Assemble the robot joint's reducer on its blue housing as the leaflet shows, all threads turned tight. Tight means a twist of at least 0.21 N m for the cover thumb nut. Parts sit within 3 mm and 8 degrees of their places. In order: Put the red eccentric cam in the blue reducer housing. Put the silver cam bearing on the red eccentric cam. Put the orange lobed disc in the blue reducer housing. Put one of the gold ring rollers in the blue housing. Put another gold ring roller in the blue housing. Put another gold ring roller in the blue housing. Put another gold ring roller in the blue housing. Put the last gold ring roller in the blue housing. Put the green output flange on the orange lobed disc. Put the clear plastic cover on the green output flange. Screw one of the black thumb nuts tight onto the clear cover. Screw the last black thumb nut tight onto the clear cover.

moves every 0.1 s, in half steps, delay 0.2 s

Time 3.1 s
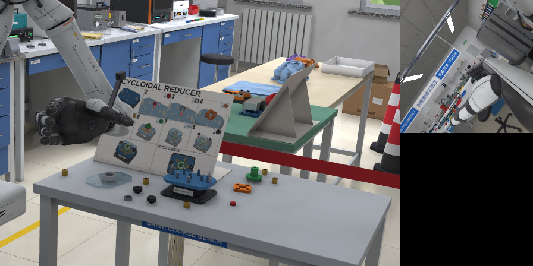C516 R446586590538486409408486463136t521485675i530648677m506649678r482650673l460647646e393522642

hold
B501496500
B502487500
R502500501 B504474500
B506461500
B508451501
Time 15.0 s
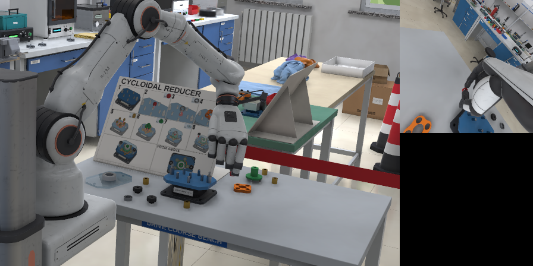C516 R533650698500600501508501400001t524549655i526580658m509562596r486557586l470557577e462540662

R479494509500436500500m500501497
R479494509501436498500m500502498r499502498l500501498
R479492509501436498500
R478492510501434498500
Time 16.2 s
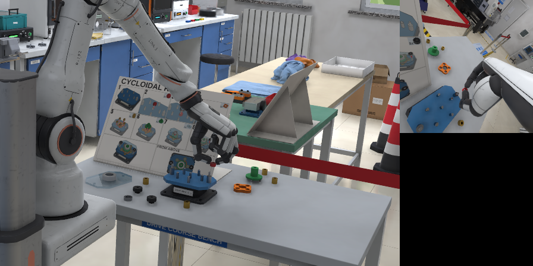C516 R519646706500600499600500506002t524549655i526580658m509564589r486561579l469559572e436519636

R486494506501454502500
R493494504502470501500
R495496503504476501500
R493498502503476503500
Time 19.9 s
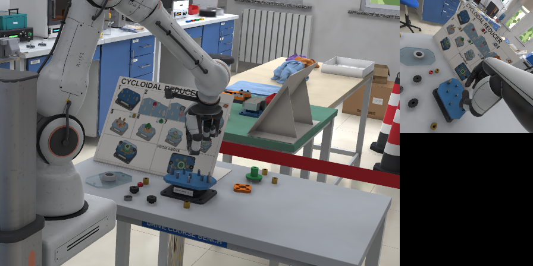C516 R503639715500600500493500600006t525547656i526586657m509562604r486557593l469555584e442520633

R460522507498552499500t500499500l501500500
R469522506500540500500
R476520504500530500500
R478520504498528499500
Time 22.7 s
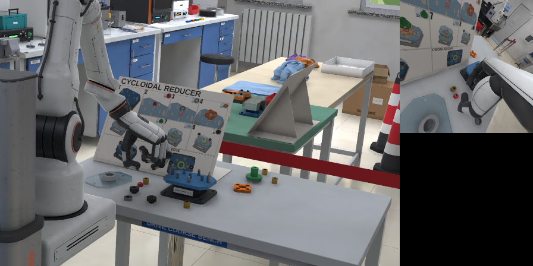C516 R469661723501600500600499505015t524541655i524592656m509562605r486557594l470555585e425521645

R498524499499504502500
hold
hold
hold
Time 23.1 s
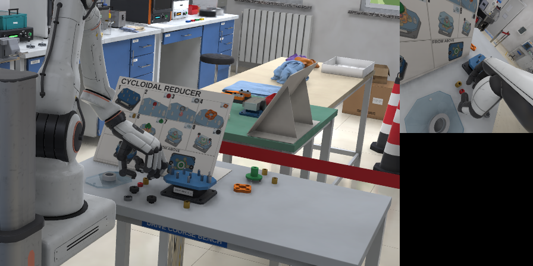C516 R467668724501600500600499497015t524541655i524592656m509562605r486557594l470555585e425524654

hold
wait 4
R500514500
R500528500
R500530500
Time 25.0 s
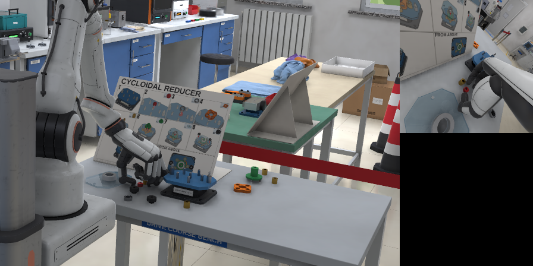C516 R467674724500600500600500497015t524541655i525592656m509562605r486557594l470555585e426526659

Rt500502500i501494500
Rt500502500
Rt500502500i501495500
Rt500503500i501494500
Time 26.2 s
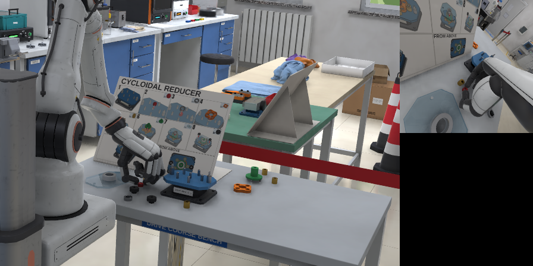C516 R467673723500600500600500497001t524549654i526580656m509562601r486557590l470556581e426526658

R505406497500494500500t501506497i501495497m500501496r500501497l501501497
R509390496499484502500t501507497i501493497r500501496l501501497
R523392494499470502500t501508496i501493496m500500496l500501497
R534410491500458500500i501492496m500500496r499501497l500501497
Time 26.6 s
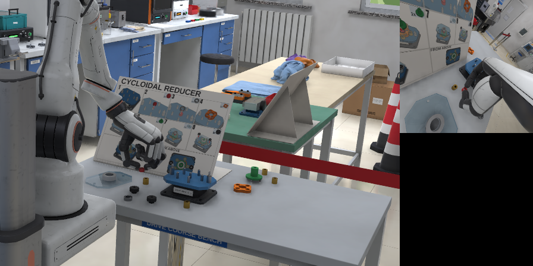C516 R467657723501600500600499501001t525549655i526579657m509563596r486558586l470557578e425521647

R541450487500448500500t501509496r499501497l500501497
R545484488500442500500m500501497r499501497
R543502487500444500500
R541506489500446500500m500501498r500502498l500500499
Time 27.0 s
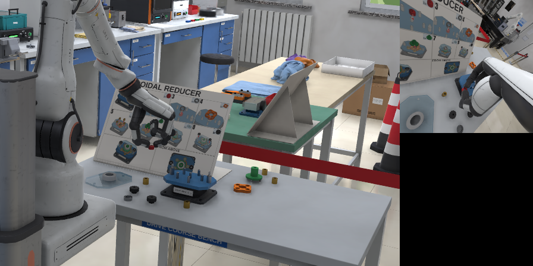C516 R475641721500600500594500535001t525549655i526579658m509563592r486559582l469559574e423517626

R532504490502458501500
R521502493504474499500
R514500496502484499500
R511500497500486500500
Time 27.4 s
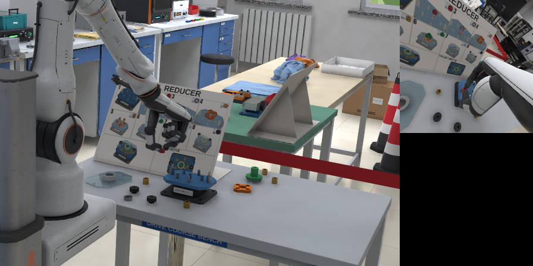C516 R483643720500600499575501566001t524549655i526579658m509564590r486561580l469559573e423516621

R511500497502486501500
R512502495502484501500
R512502495500484500500
R511500497500486500500
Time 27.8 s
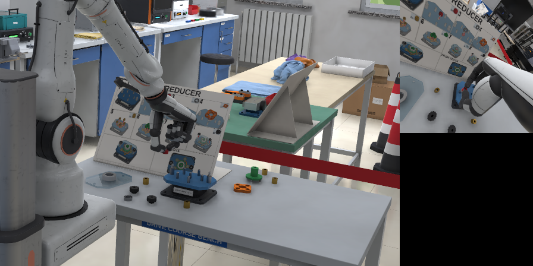C516 R485643719500600500568500573001t524549655i526579658m509564590r486561580l469559573e423516621

R511500497502486501500
R511502497502484501500
R512502495500484500500
R509502496500486500500
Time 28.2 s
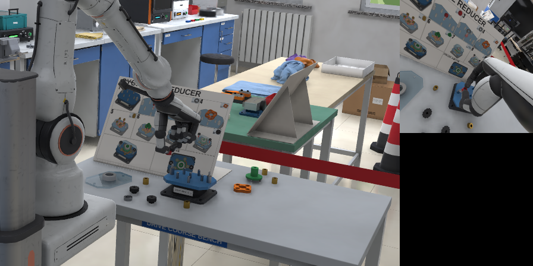C516 R488643719500600500559500581001t524549655i526579658m509564590r486561580l469559573e424516622

R509500496502486501500
R511500497502486501500
R511500497500484500500
R511502497500484500500
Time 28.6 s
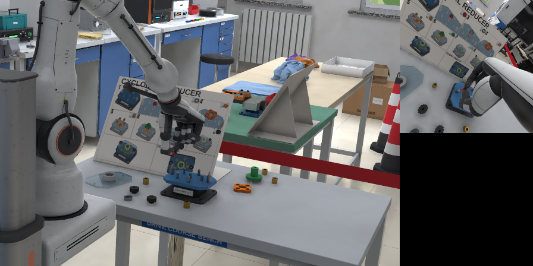C516 R491644718500600500548500587001t524549655i526579658m509564590r486561580l469559573e426517624

R511502497502482501500
R518502495502474501500
R527502493500464500500
R531504492500460500500
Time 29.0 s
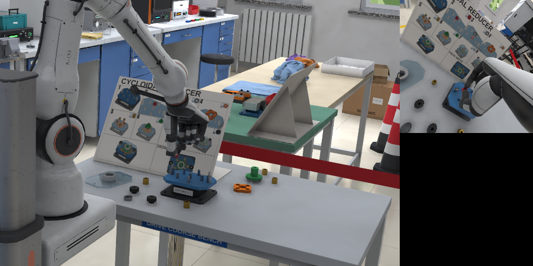C516 R493645717500600500536500593001t524549655i526579658m509564590r486561580l469559573e429517626

R534506491502458501500
R534510491502458501500
R529516492499462502500
R521524491499470502500
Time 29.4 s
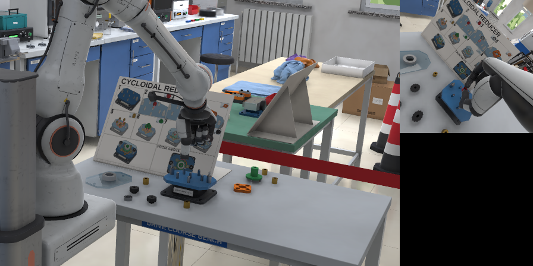C516 R500646716501600501505499600001t524549655i526579658m509564590r486561580l469559573e437519631

R514530496500482500500
R505530497500492500500
R501516498
hold
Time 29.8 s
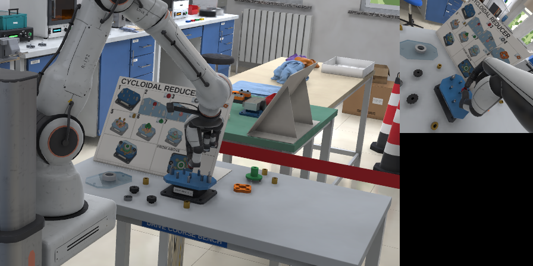C516 R504651715500600500486500599001t524549655i526579658m509564590r486561580l469559573e448522636

hold
hold
hold
hold
hold
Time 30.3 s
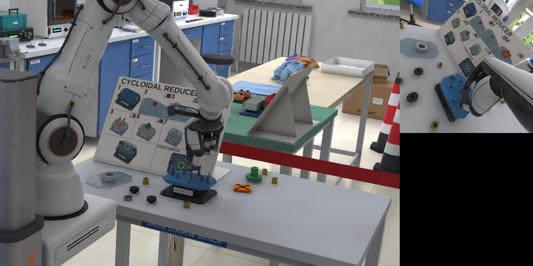C516 R505653715500600500485500599001t524549655i526579658m509564590r486561580l469559573e449523637

hold
R496498499
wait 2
R501500498500498500500
R502504501500488500500
R504506501500480500500
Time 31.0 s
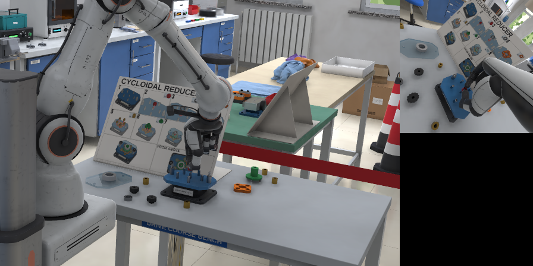C516 R504653715500600500485500599001t524549655i526579658m509564590r486561580l469559573e449523637

R502506501500486500500
R501504498
R498506499
R498508499
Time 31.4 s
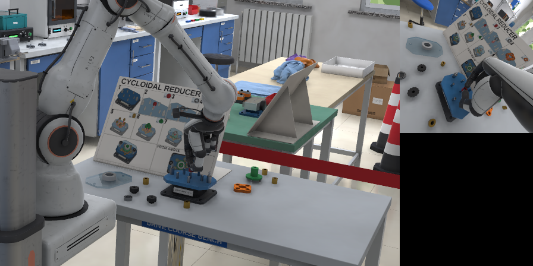C516 R505654715500600500475500597001t524549655i526579658m509564590r486561580l469559573e452525639

R499512498
R499516498
R498520499
R498516499
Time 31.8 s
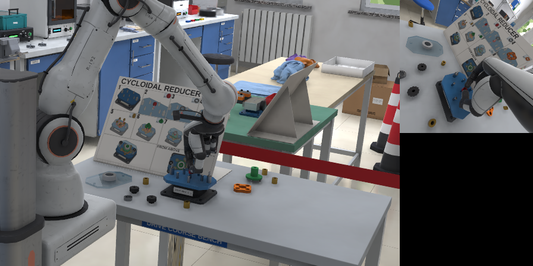C516 R505656715500600500475500597001t524549655i526580658m509564590r486561580l469559573e453525640

R498510499
R498506499
hold
hold
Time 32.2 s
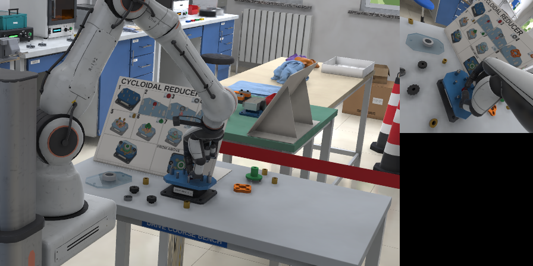C516 R505660715500600500475500597001t524549655i526579657m509564590r486561580l469559573e455526641

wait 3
R498500499t500505498i501496498
R498498499t501500500i500499500
Rt500499500i500501500
Rt500498500i500502500
R499498498t500497500i500503500
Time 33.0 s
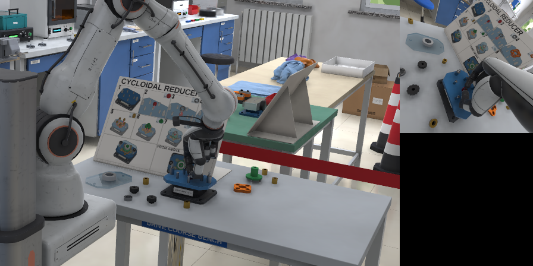C516 R505660715500600500475500597002t524548655i526579657m509564590r486561580l469559573e455526641

Rt500497500i499504500
Rt500495500i499509500m500499506r500497504l500499502
Rt500498499i499509499m500498510r500498504l502496505
Rt500500499i499505499m500498511r500497509l501498507
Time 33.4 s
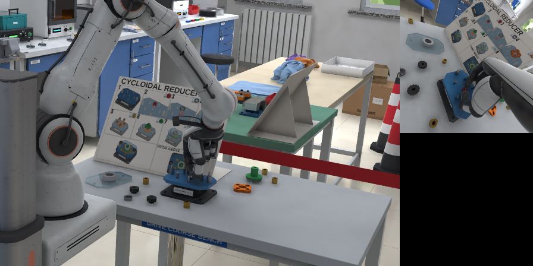C516 R505660715500600500475500597006t524546655i526582657m509564590r486561580l469559573e455526641

Rm499500508r500499507l501499504
R498494499t500499500i500501500m499500506r500500505l500500502
R498474499t499493500i499506500r500500503l501500502
R495452496500498500500i499506500r500500503
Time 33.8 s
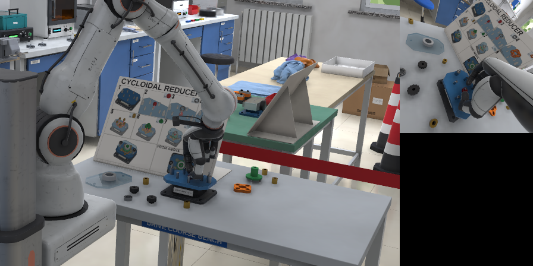C516 R505660715500600500475500597010t524544654i525590656m509562601r486558588l469556579e455526641

R480448490500494500500r500500503l501500502
R459460482500488500500t500498500r500499502l500500503
R434488471499480502500
R413512463499474502500l500500502
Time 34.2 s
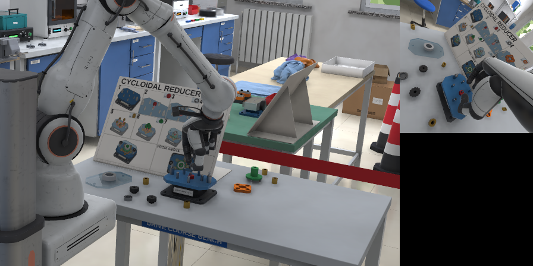C516 R503652714500600500473500596020t523538654i524596656m509562605r486558592l470556581e450523637

R404528458498472501500
R402534457498470501500
R402538457499470502500
R404538458499472502500
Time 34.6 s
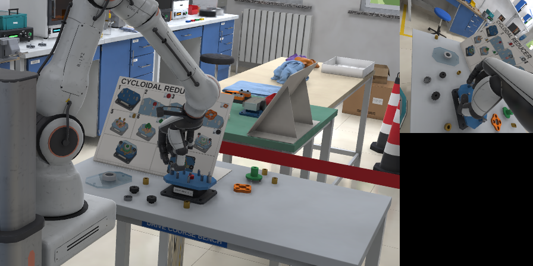C516 R486652707501600500457500590021t523537654i524596656m509562605r486557593l469556584e442520633

R417542464499474502500
R435544471499480504500
R459542482499488504500
R480534490499494502500
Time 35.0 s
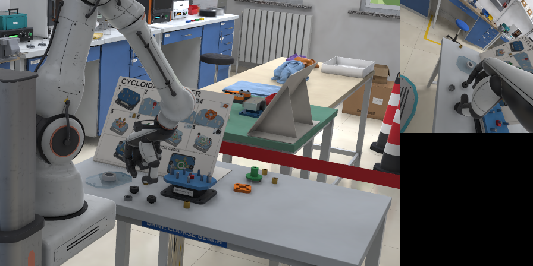C516 R468660699502600500440501580021t523537654i524596656m508562605r486557593l469556584e438519632

R493520496
hold
hold
hold
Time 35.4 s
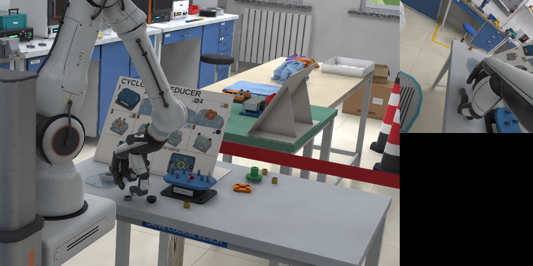C516 R460668696501600500434501575021t523537654i524596656m508562605r486557593l469556584e441520635

hold
R501514498
R499526498
R499528498
R500520500
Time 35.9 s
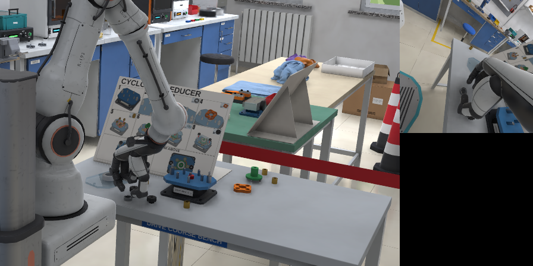C516 R460671696500600500434500575021t523537654i524596656m508562605r486557593l469556584e442521636

R501510498
R501502498
hold
hold
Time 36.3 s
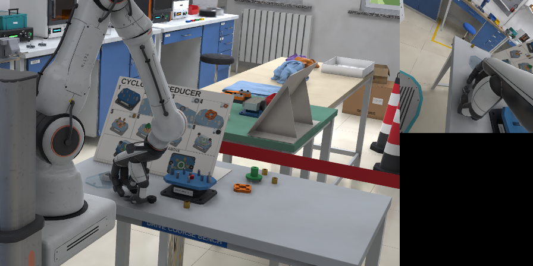C516 R460674696500600500434500575021t523537654i524596656m508562605r486557593l469556584e445522639

Ri500501501
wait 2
R500496500t501505500i500496501
R500490500
Ri501495500
Rt500502500i500495500
R499498498i500495500
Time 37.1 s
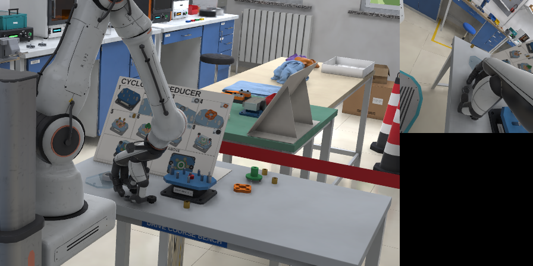C516 R460673696500600500434500575016t524540654i524594657m508562605r486557593l469556584e444522638

Rt500502500i500495500
Rt500502500i501494500
Rt500503500i501494499
Rt500503500i501494499
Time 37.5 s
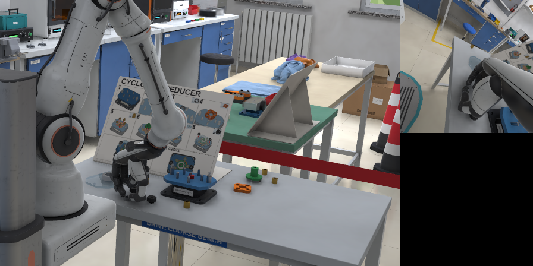C516 R460673696500600500434500575012t524542654i525590657m509561605r486557593l469556584e444522638

Rt500504500i500495500
Rt500500499i500499499
Rt500503498i500497498m500500498r500501498l501500499
Rm500500496r500500496l501500497
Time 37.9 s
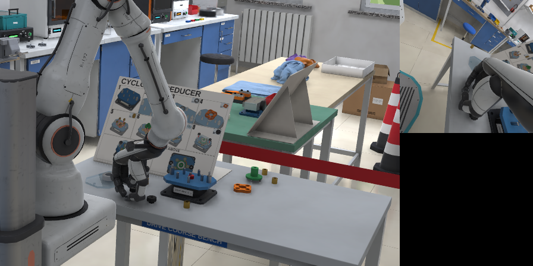C516 R460673696500600500434500575006t524545655i525584657m509561605r486557593l469556584e444522638

R500500500t501505499i501495499m500500495r500500496l501501496
R502496501m500500495r500500496
R504478501500504500500t500504499i500496499m500500496r500500496l501501497
R508458502500510500500m500500496r500501496l500501497
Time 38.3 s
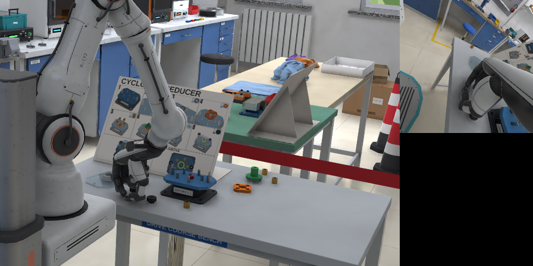C516 R460673696500600500434500575006t524545655i526583657m509562600r486557590l470556581e444522638

R517454505500520500500m500500496r500501496l500501497
R528460510500532500500t501505498i501496498m500500496r500501497l500501497
R539466515500544500500t501506498i501495498m500501496r500501496l500501497
R546468520500554500500t501506497i501494497m500501497l500501497
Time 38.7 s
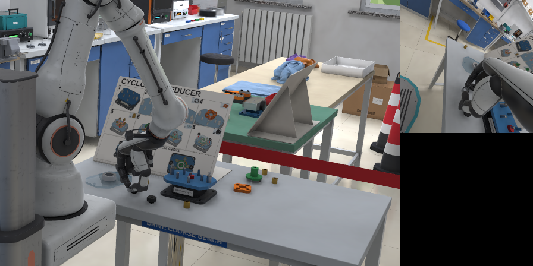C516 R463665697500600500443500582006t524545655i525583657m509562595r486558585l470558577e438519633

R550468521500560500500t501507497m500501497r499501497l500501497
R552466521501560498500t501508497i502493496m500501497r499502498
R553466519501560498500
R551468519501558498500i501492496r500502499
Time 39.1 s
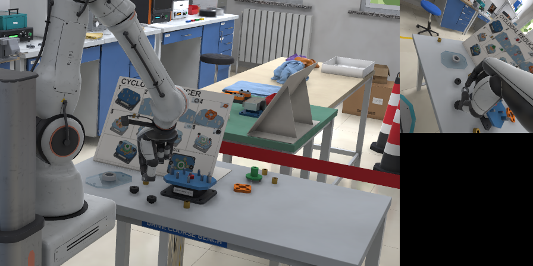C516 R472658701499600500476500597007t525545655i525583657m509563591r486559581l469559574e432517627

R546470520499554496500
R541472518499550496500r500501499
R535476514501542496500
R526482510501530498500
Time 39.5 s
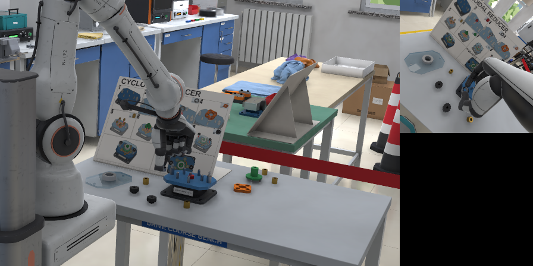C516 R484651705499600500525501597007t525545655i525583657m509564589r486561580l469559573e426517622

R521486508499524498500
R519486507499522498500
R519488507499520498500
R517488507499520498500
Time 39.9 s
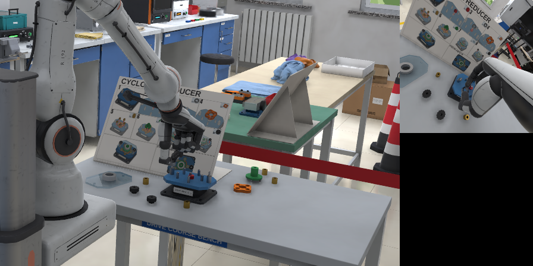C516 R490647708499600500547501588007t525545655i525583657m509564589r486561580l469559573e424516621

R517490507501520498500
R517488505501520498500
R515490504498518499500
R515490504500518500500
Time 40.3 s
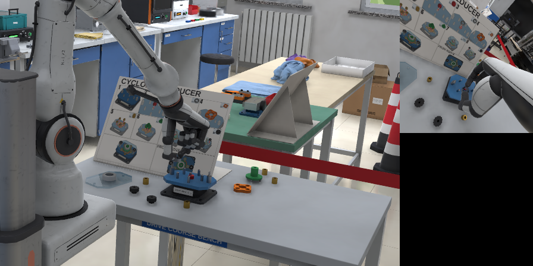C516 R494645710500600500560500580007t525545655i525583657m509564589r486561580l469559572e424516621

R517492505500518500500
R517490505499518498500i501494497
R519490505499520498500t500509496i501493497
R521494506501524498500
